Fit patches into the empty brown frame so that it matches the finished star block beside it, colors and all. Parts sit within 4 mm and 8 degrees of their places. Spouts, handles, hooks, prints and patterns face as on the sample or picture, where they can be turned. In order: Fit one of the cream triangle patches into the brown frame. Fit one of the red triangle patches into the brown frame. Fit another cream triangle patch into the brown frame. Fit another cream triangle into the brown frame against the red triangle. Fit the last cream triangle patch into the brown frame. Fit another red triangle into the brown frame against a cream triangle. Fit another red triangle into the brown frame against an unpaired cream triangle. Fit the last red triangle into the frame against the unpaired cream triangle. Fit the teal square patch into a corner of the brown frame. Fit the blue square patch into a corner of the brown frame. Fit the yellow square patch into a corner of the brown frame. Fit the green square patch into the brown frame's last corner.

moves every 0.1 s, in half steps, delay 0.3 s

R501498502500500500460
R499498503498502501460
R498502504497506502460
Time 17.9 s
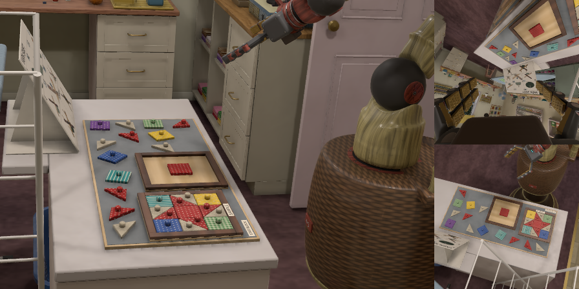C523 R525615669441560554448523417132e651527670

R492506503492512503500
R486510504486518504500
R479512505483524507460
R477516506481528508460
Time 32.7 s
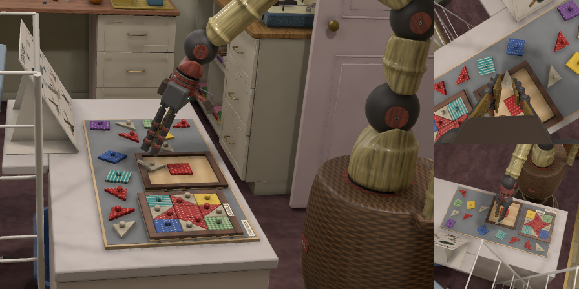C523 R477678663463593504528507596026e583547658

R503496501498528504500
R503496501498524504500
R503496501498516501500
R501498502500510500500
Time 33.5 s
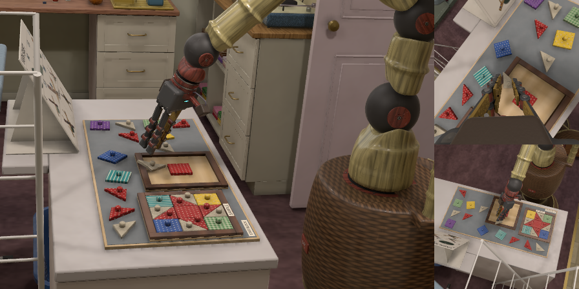C523 R477677663463592516561511578026e584548655

R501502502
hold
R501498502
hold
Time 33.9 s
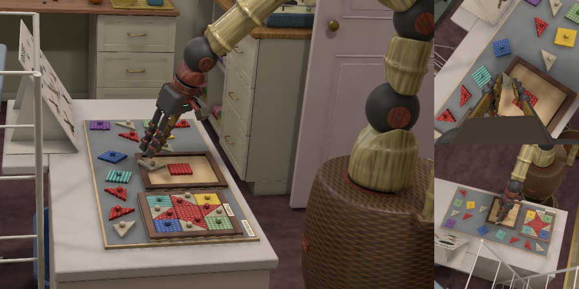C523 R477680663463592516562511578026e583549655

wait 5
R501498502
hold
R502498503
hold
hold
hold
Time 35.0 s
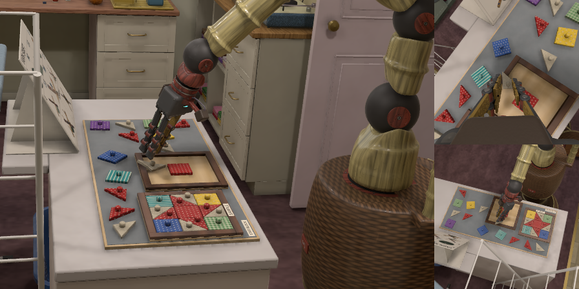C523 R477680663463592516562511578026e582549655

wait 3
R502506499504502502500
R502516496508504502500
R502522496508504502500
R502520499507502503482
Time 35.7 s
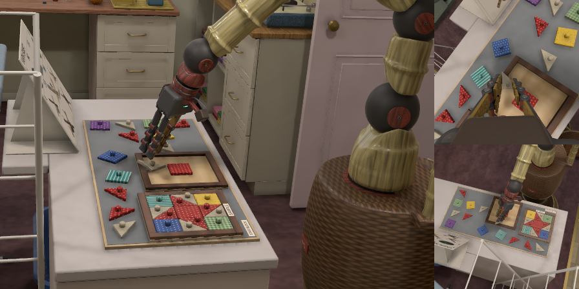C523 R477680663463591516562511578026e582549655

R503516501
R504510502
hold
hold
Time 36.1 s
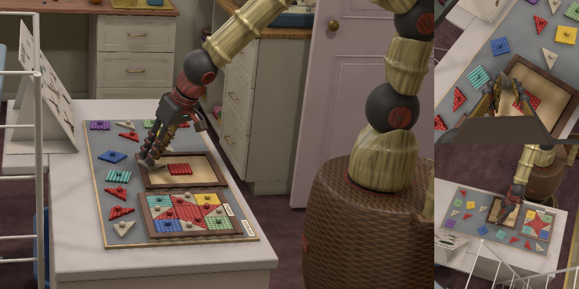C523 R477685662462590522563508577026e581553654

hold
hold
hold
R501482502
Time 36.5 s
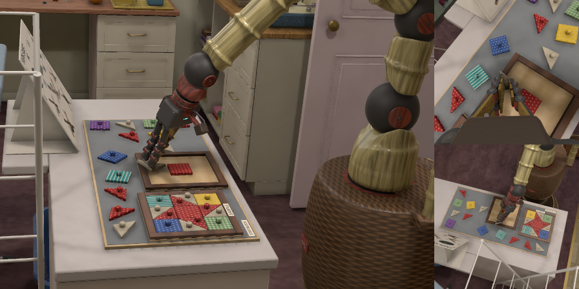C523 R477686662462590522563508577009e580553654

R503466501500502500500
R510450493499508498500
R519448485498518497500
R525456476498528494500
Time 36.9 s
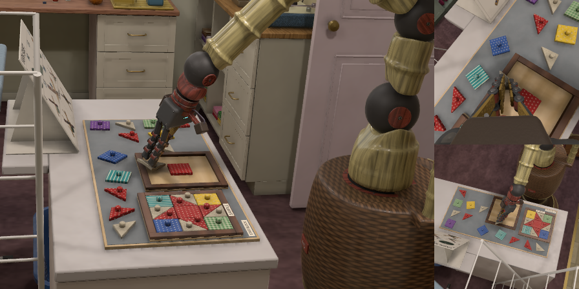C523 R477685663462590522563508577008e580553654

R530470473499534491500
R531484472496536491500
R531490472496536491500
R534494472497536492500
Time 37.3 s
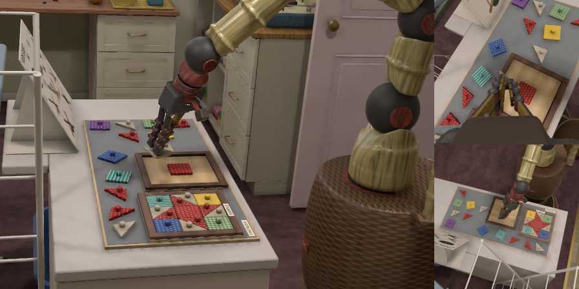C523 R481676659468591526574507567008e585550652

R534496472496536493500
R533500473496536493500
R532502476494534492500
R527506479494528494500
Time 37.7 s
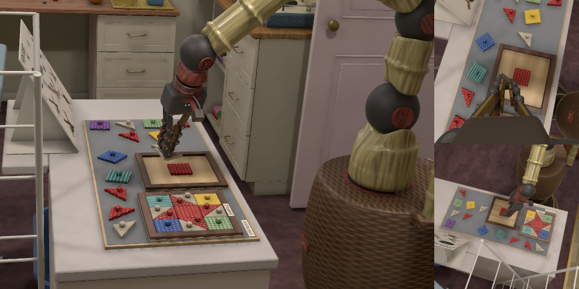C523 R487674653480593530588504547008e585549650

R520506484495522496500
R516506492498516497500
R509506496499510498500
R506510498
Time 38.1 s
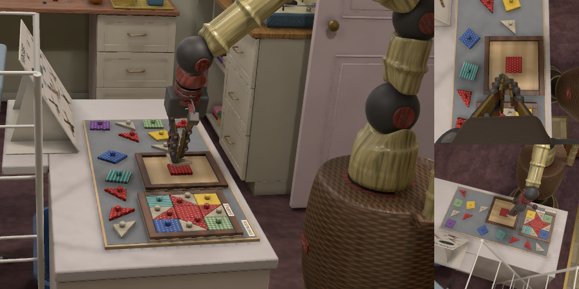C523 R492675648490595530597502526008e583550648

R503512501
R504510502
R502508503
hold
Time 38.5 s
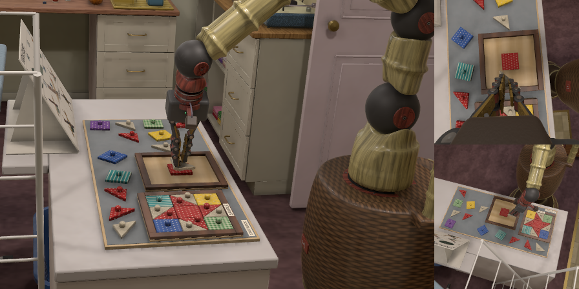C523 R494677646493595530598501520008e581551647

R501502502
hold
R501498502
hold
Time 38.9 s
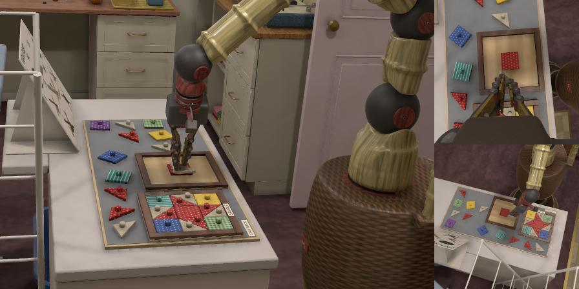C523 R494679646493595530598501520008e580552647

hold
hold
R502506503
R502516503497498499500
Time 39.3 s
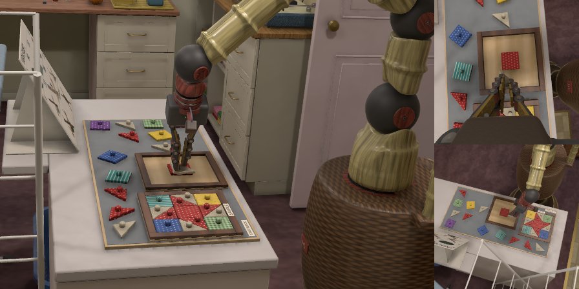C523 R494680646493595530598501520008e580552646

R502524503
R501524502500498500500
R501520502
R503514501500500500514
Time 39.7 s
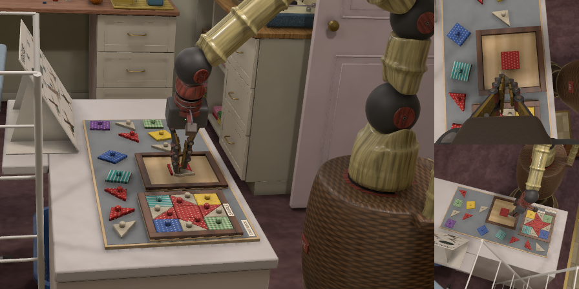C523 R494682646493595529598500521008e579552646

R504508502
R502504503
hold
hold
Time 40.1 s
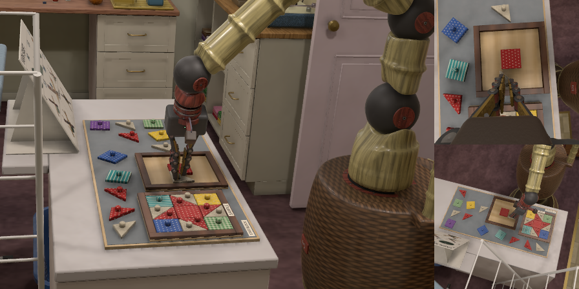C523 R494686646493595529598500521008e577554646

R501498502
hold
hold
hold
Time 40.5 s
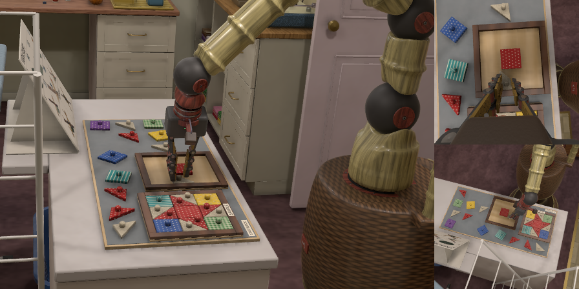C523 R494687647493595529598500521023e577554646

hold
hold
R500480500500498500500
R498466497500494500504
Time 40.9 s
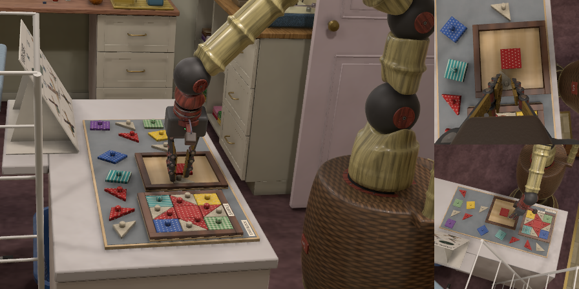C523 R494687646493595529598500521023e577554646

R490462485498484501500
R483472475500474500500
R473478467500466500500
R470482462500462500500
R469486461498460501500
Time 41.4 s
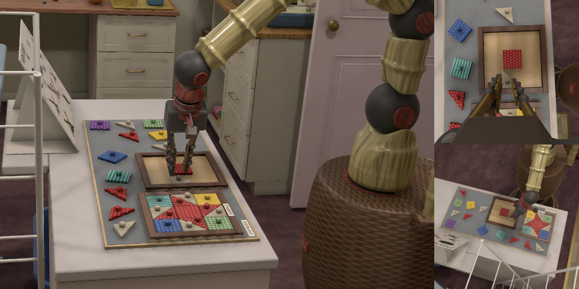C523 R493682645492595529597501526023e579553646

R470490460498460501500
R470492462498460501500
R469492461500460500500
R469492461500458500500
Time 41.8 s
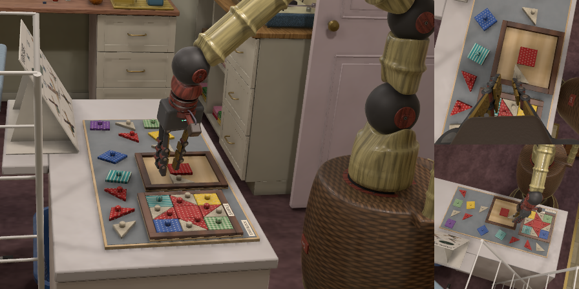C523 R487679637485595526587500550027e579552644

R470494460498458501500
R469494461498460501500
R469494461498460501500
R469496461499460498500
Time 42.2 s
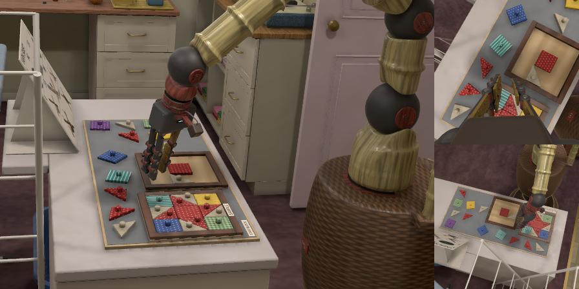C523 R480678629478595521569500572027e577552642

R470498460499460498500
R468496459498460501500
R470498460498460501500
R472498461498460501500
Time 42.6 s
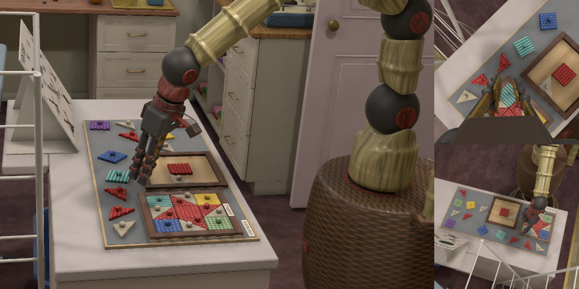C523 R474678620474595514546500589027e574553640

R473500463498460501500
R476502468498466501500
R480504475498472501500
R486502483498482501500
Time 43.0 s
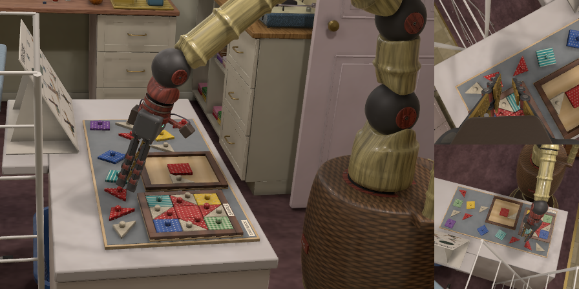C523 R467678612471596506519500598027e570555638

R493504493500488500500
R498506497
R500512500
R503512501
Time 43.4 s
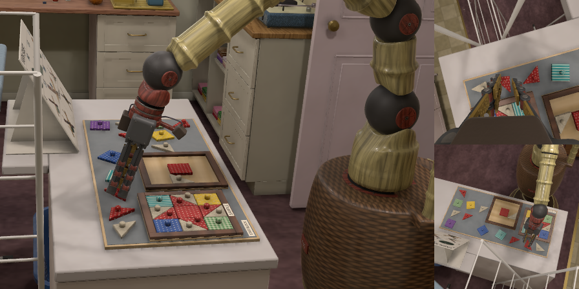C523 R462679606470595500499500600027e566557637

R502508503
R502502503
hold
hold
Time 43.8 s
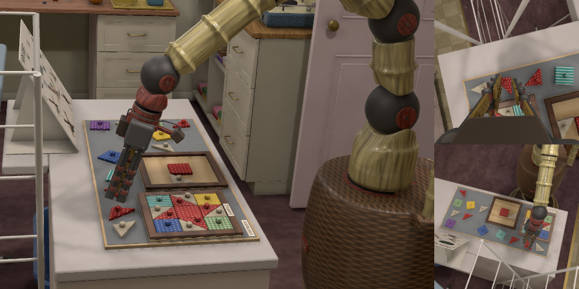C523 R462682605470596499497500600027e565558636

R501498502
hold
hold
hold
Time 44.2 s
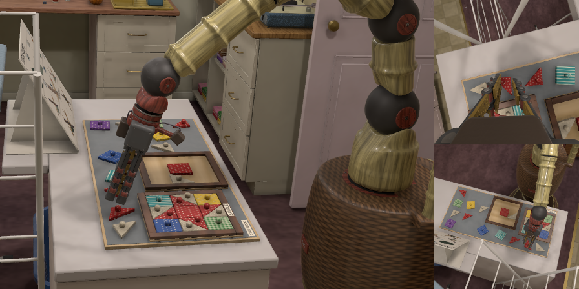C523 R462682605470595499497500600027e564558636

R503504501
R503514501
R503522501500498500500
R500520500498498501481
R501514502
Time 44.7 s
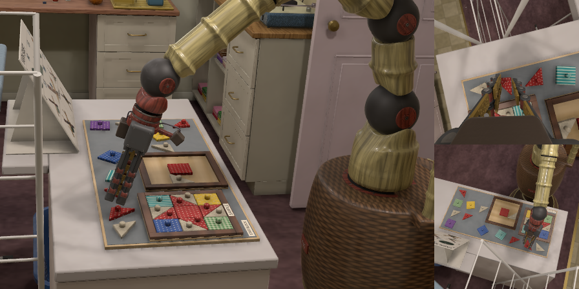C523 R462683605470595499497500600026e564558636

R502508503
R504502502
hold
hold
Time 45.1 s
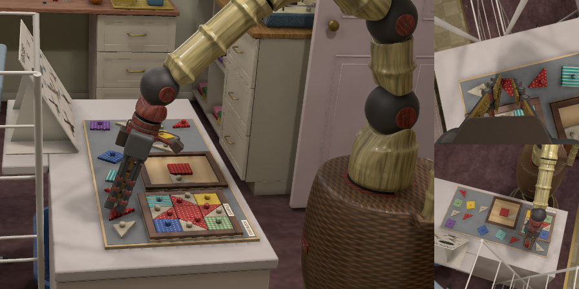C523 R462688605470595498496500600027e562560635

hold
R501482502
R503466505
R515452522500498500500
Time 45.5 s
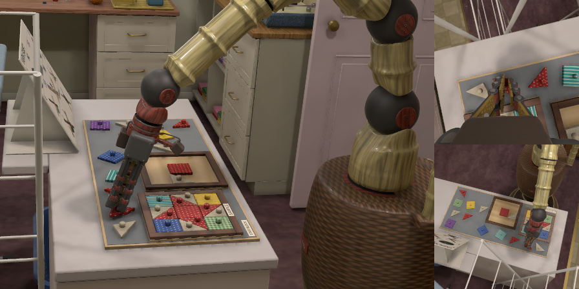C523 R462688605470595498496501600008e562561635

R528452541
R542458566500496500500
R549466580500494500500
R556476590500494500500
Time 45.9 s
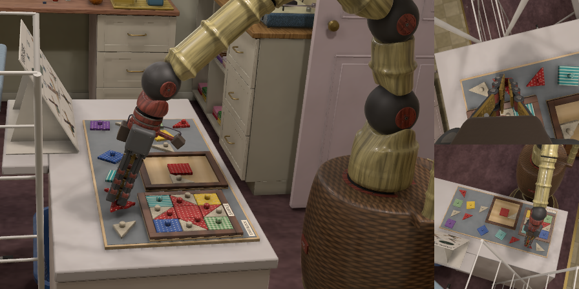C523 R463684606470595498496500600008e565558637

R559482591502494499500
R559488591501494497500
R558488589501494497500
R559492591502494499500
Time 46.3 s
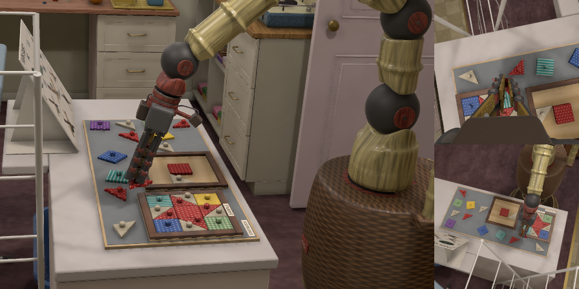C523 R472677621469595497492501600008e576551645

R560494592502494499500
R560496592502494499500
R557496592502494499500
R558500589502494499500
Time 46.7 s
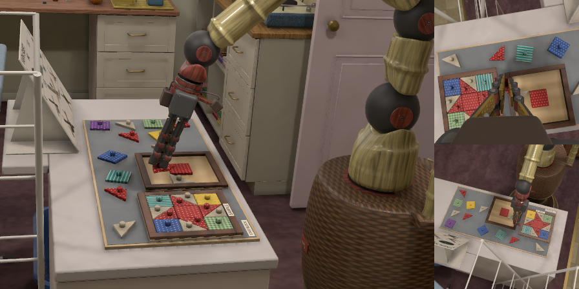C523 R484675638470595496488501599008e587546652

R554500584502494499500
R545502571
R536504558502496499500
R524506539
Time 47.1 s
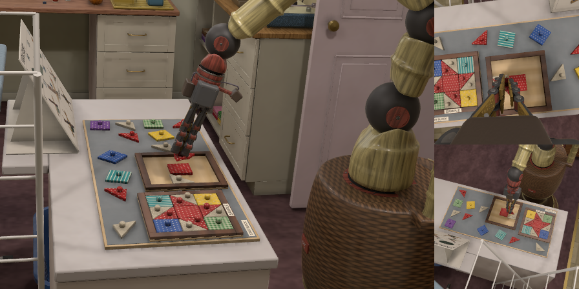C523 R495675657470595494483500599008e597544657

R517506525
R508508512
R505510504
R502510499
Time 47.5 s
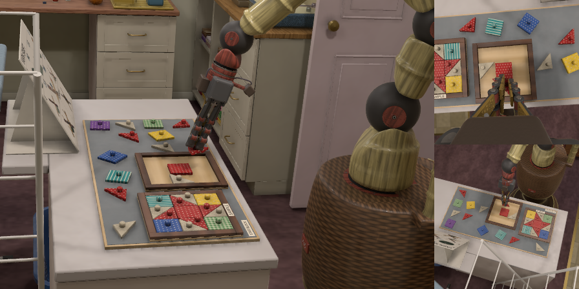C523 R503676669471595494480500598008e602544659

R502508499
R501504502
hold
R501498502
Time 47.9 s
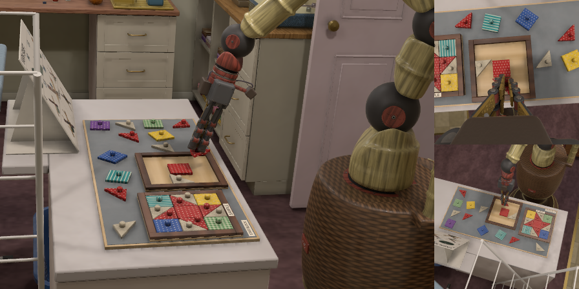C523 R504679670471596494480500598008e601544660

hold
hold
hold
hold
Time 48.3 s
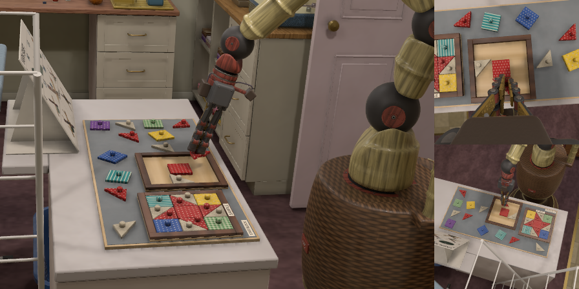C523 R504679670471596494480500598008e601544660

R503508501
R503518501
R503526501
R503524501
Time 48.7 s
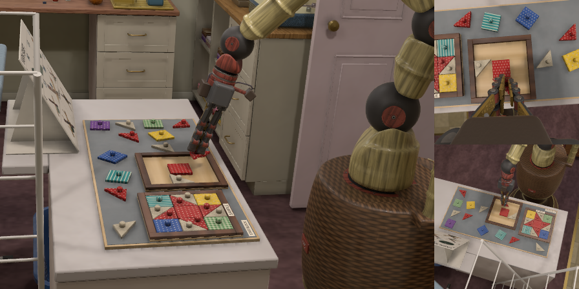C523 R504680670471596494480500598008e600544660

R503520501
R503514501500498500514
R503510501
hold
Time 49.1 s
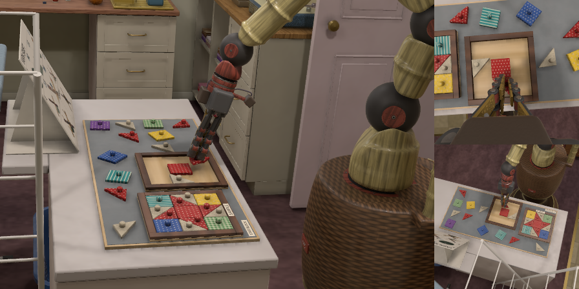C523 R504684670471596494480500598008e597546661

R503500501
hold
hold
hold
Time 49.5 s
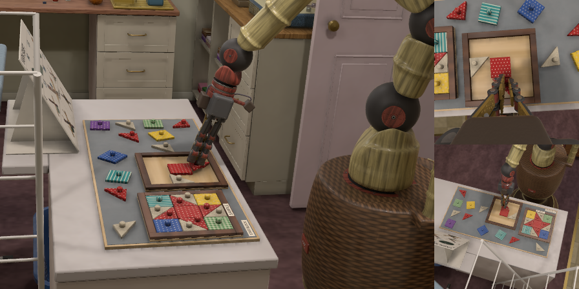C523 R504687670471596494479500598011e596547661

R501482502
R497468507498500501504
R483458526498492501500
R470462545500484500500
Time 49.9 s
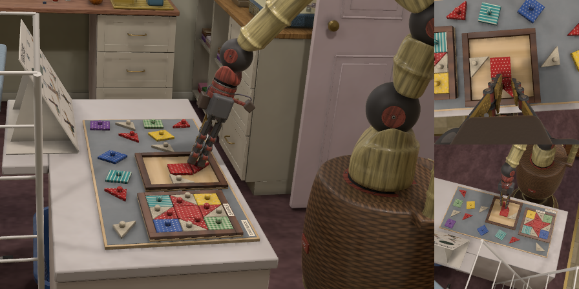C523 R504687670471596494479500598022e596547661

R451470567501478502500
R441480581499474503500
R440490586498472501500
R445496583499472503500
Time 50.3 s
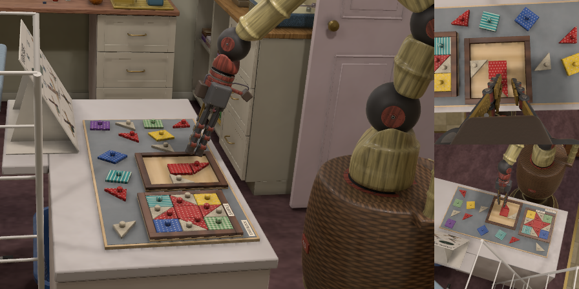C523 R501680674471595492474500597026e597546662

R453500570501476502500
R463502556501482502500
R476506536501488502500
R488508518
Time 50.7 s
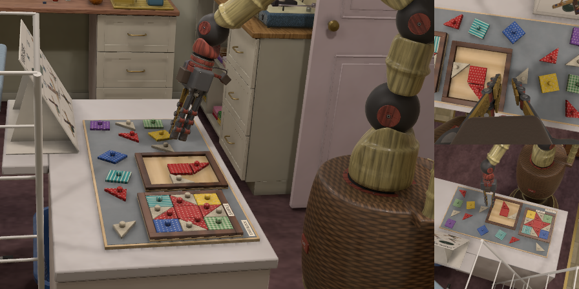C523 R489678691473595486456501590026e585550670

R496508505501498502500
R500510500
R503510498
R503508498
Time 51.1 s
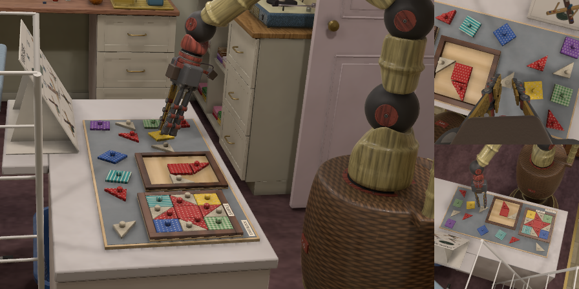C523 R483680700474595483448501585026e578553676

R502504499
hold
hold
R503498498
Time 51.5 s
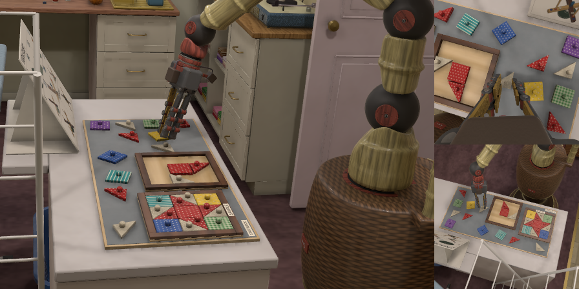C523 R482682700474595483447500585026e577554676

hold
hold
hold
hold
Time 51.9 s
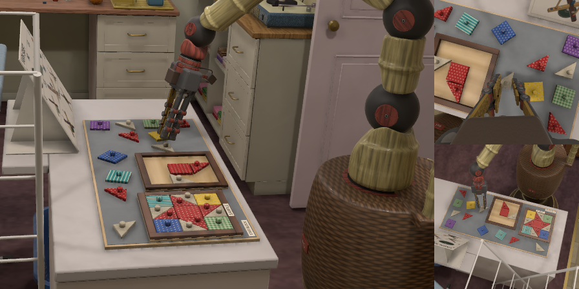C523 R482683700474595484448500585026e577555676

hold
R503496498
R502496496
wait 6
R504504499501498502500
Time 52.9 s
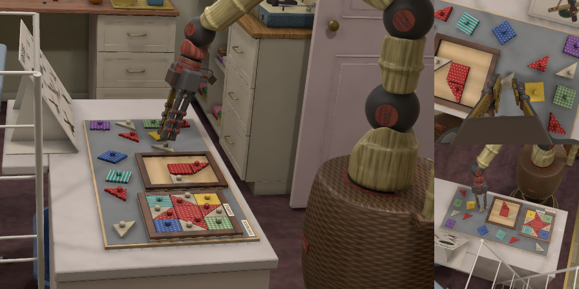C523 R482683699474595484448500585026e577555676

R504512499
R503518498500498500500
R502518499500498500482
R502514499
R502510499
hold
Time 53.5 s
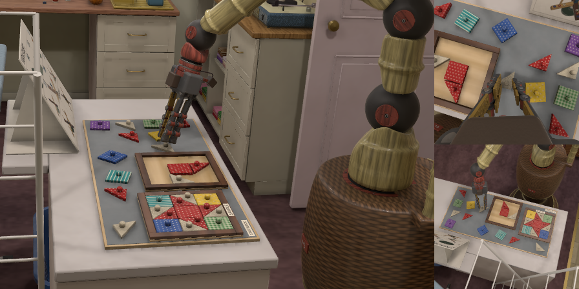C523 R483686699473595484447500585026e576556677

hold
hold
hold
R503482498
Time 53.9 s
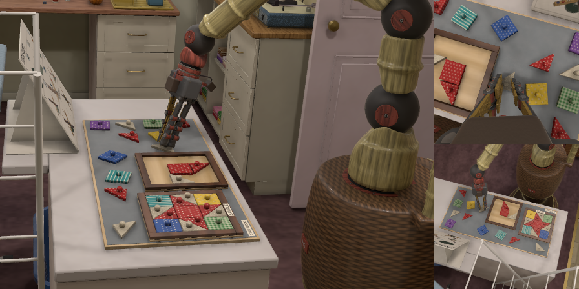C523 R482689700474595483446500584018e575557677

R505464497500500500497
R508444487
R517438472500504500500
R530444448500506500500
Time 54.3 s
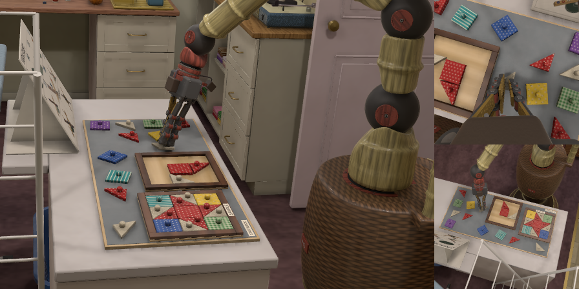C523 R482688699474595483446500584009e575557677

R542462430500508500500
R541482429500508500500
R533496442500508500500
R521506464
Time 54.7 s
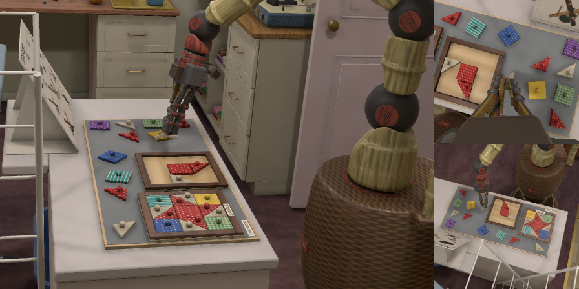C523 R486677694473595484448500585009e583551672

R513508479499502498500
R506512491
R505512497
R503510501
